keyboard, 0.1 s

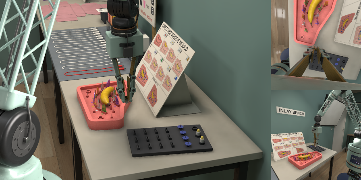R -34 719 1497, 2 100 0, 97 -2 25, 12. Base. Camera 1653, 0 42 91, 100 0 0

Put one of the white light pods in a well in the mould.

> a22 w4 x12
